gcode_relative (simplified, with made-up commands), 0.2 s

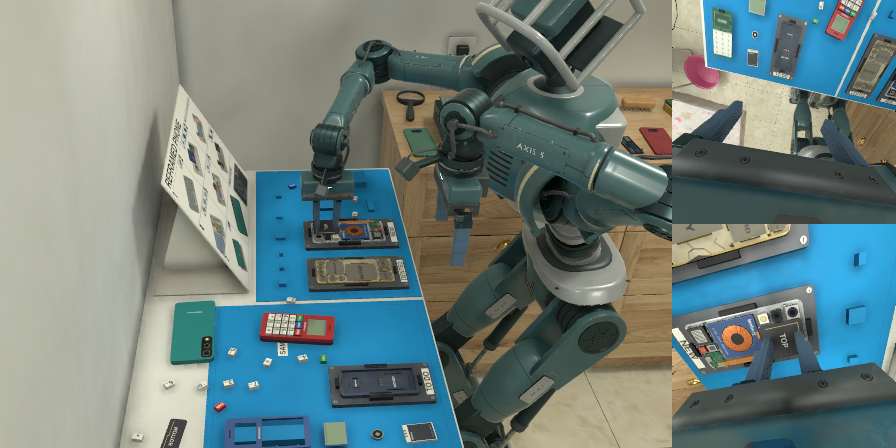R 430 -142 31, 0 0 -100, 100 1 0, 31. L 276 311 319, 0 0 -100, 0 -100 0, 110. Base. Camera 556 1292 1032, -8 -82 -57, -100 8 3

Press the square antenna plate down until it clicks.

T1 G91 G1 X-0.1 Y-0.2 Z2.1
